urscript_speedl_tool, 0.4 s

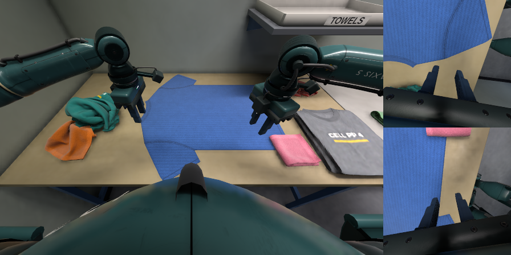R 208 324 279, 1 100 1, 35 0 -94, 34. L -173 323 328, -1 100 0, -9 0 -100, 34. Base. Head 0 50. Camera 1309, 0 77 64, 100 0 0

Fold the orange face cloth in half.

speedl(in_tool([0.000, 0.000, 0.000, 0.00, 0.00, 0.00]), a=5) # right
rq_move(175) # right
speedl(in_tool([-0.022, 0.009, 0.005, 0.00, 0.00, -0.17]), a=5) # left
rq_move(175) # left
set_base([0.000, -0.001, 0.000])
set_head([0.00, 0.00])
